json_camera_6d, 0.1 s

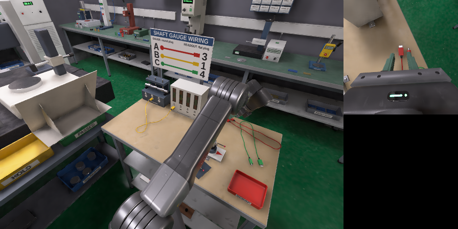R 369 8 966, -31 39 87, 80 -38 46, 33. Base. Camera 681, 0 -77 -64
{"arm": {"position": [0.369, 0.008, 0.966], "rotation": [-0.511, -0.837, 0.198, 0.802, -0.381, 0.460], "gripper": 0.033}, "base": [0.000, 0.000, 0.000]}

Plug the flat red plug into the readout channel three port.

{"arm": {"position": [0.367, 0.008, 0.968], "rotation": [-0.510, -0.837, 0.198, 0.802, -0.380, 0.460], "gripper": 0.024}, "base": [0.000, 0.000, 0.000]}
